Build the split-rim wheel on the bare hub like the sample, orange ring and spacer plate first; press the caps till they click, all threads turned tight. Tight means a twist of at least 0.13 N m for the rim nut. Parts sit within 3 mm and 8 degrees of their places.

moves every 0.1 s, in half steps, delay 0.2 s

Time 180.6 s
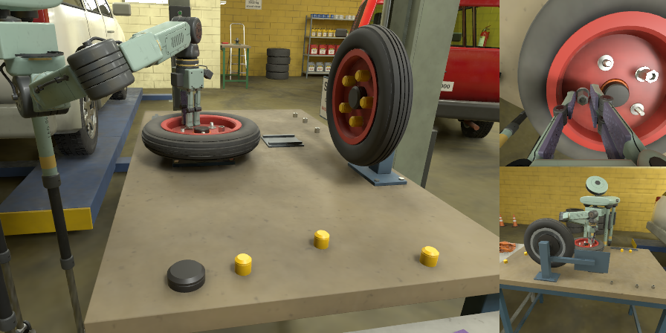C521 R455561508500600500578500438024e429518424

R500500500500392500500e502504499
R500500500500394500500e497496497
R500500500500394500500e500500500
R500500500500394500500e500500500
R500500500500394500500e502504501
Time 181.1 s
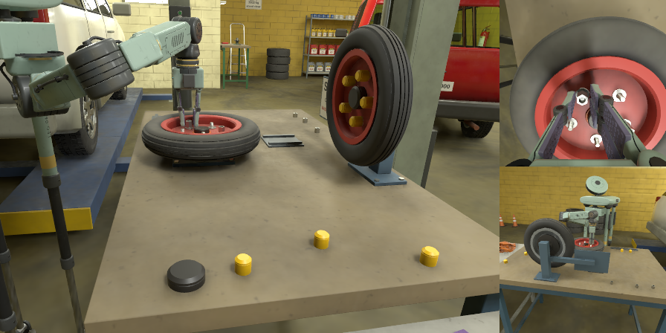C521 R455561508500600500595500532024e429518424

R500500500500394500500e498496499
R500500500502394499500e498498499
R500500500500394500500e499500498
R500500500499392498500e502504499
R500500500499392498500e498496501
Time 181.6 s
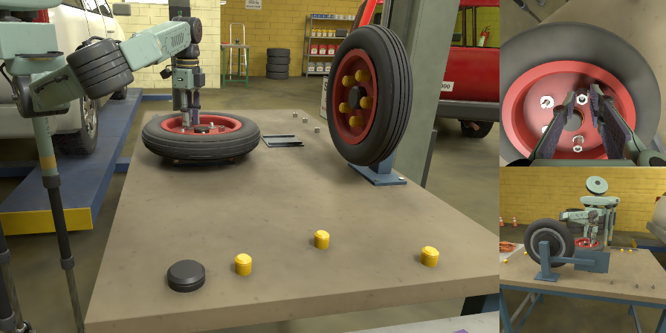C521 R455561508500600501524499597024e429518424

R500500500500394500500
R500500500500400500500e500498500
R500500500500440500500e493484498
R500500500500478500500
R500500500
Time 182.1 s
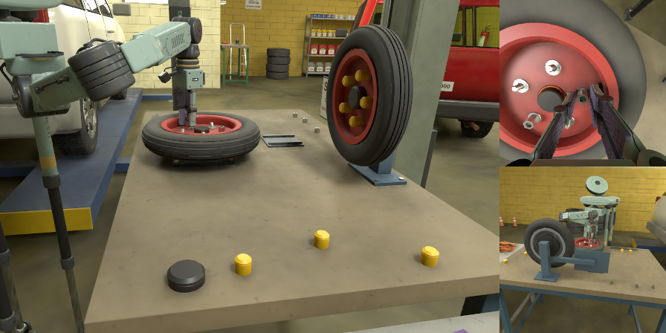C521 R456561508500600500435500576025e429519424

hold
R500500500500502500488
hold
hold
hold
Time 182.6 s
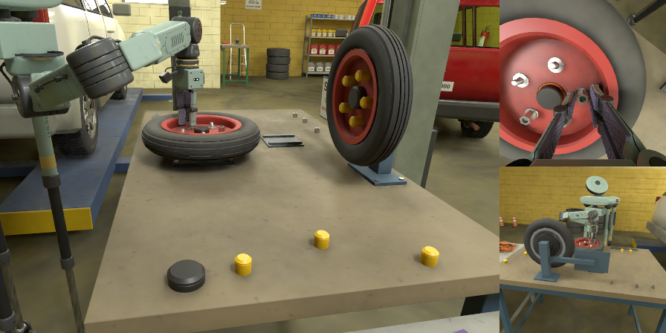C521 R455561508500600501432500574023e429518423

R500500500500500500493
hold
R500500500500506500500
R500500500500544500500
R500500500500584500500e481458499
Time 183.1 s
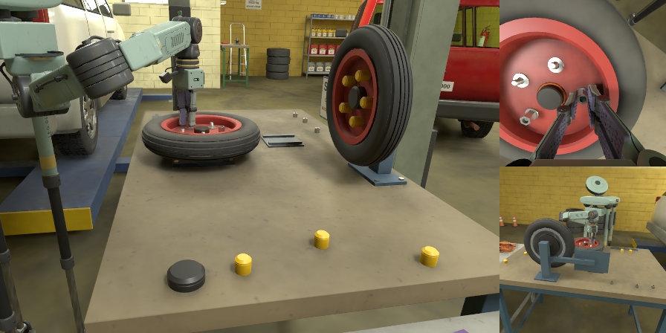C521 R456561508500600501433500574016e429518423

R500500500500604500500
R498500501500606500500e486472502
R498500501500608500500e492486502
R498500501501606502500e498496501
R499500502501608502500e500496500
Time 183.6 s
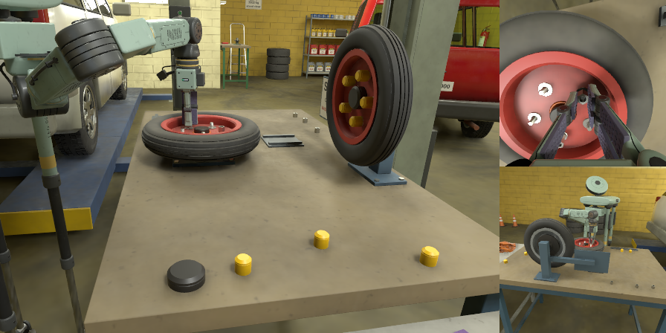C521 R456562508500600500508500600016e425510423

R499500502501606502500e504506501
R499500502500608500500e501498504
R499500502500606500500e502502501
R501500502500606500500e502502499
R501500504501604502500e502502501
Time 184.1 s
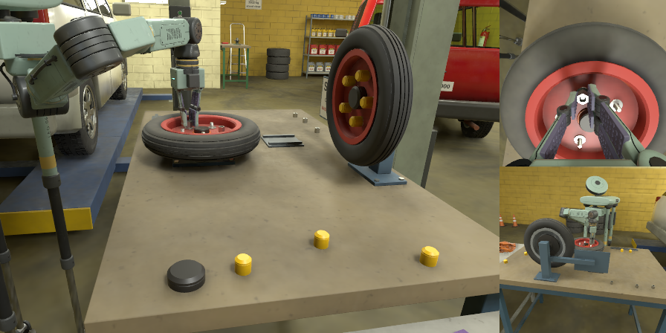C521 R455562508500600500589500545016e424509423

R501500504500606500500e504506501
R501500504502608499500e502504499
R501500504502606499500e502504501
R503500503502608499500e498498501
R503500503500606500500e504506499
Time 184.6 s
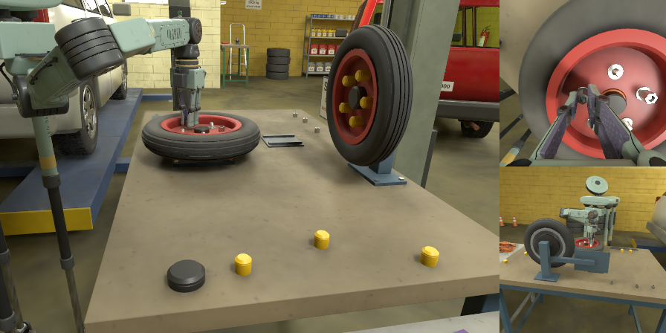C521 R455562508500600500586500449016e425509423

R503500503500606500500e500498500
R502500501502608499500e500502500
R502500501502606499500e496496499
R502500501500606500500e500500500
R502500501500608500500e502502499
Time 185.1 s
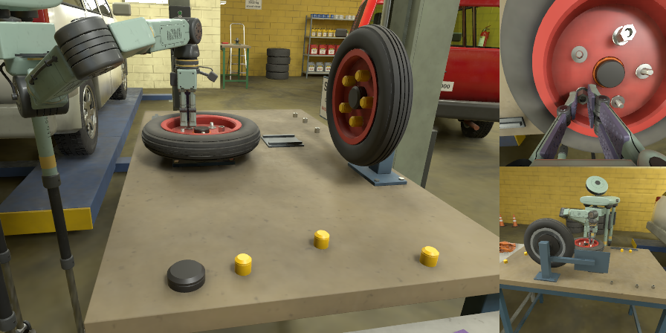C521 R455562508500600500503500400016e425509423

R502500501500608500500e504506499
R502500501500608500500e504508501
R502500499500608500500e500502500
R502500499500598500500
R502500499500564500500
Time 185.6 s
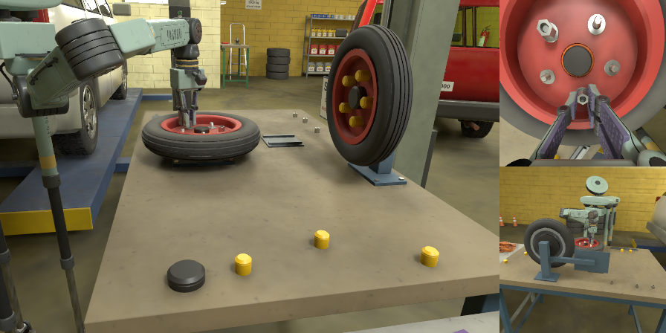C521 R455562508500600501417500444016e425509423

hold
hold
hold
R502500499500500500510
R502500499500500500509
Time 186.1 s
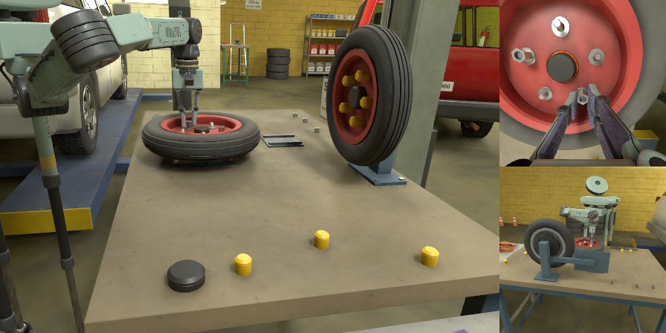C521 R455562509500600501402500478016e423506424

hold
hold
R498500501500476500500
R498500501500432500500e518536497
R500500500500402500500
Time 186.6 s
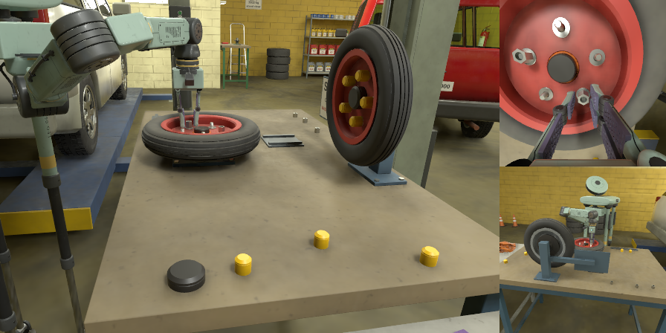C521 R456562508500600501403500477025e423506424

R502500499499396498500
R500500500499396498500
R501500502500394500500e511522503
R500500500500392500500e507514502
R500500500500392500500e500500500
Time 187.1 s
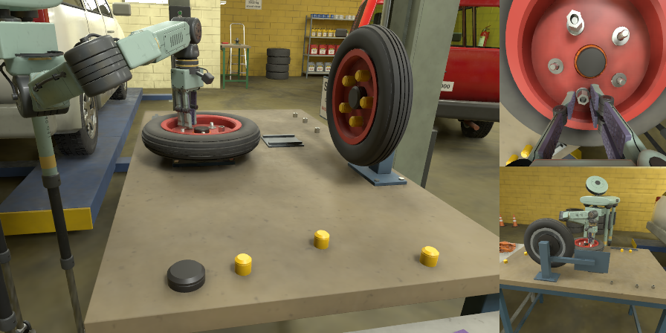C521 R455562509500600501468501405025e429517423

R500500500499392498500e502504501
R500500500499394498500e498494501
R500500500500394500500e500500500
R499500498500394500500e498496499
R500502500500394500500e502504499
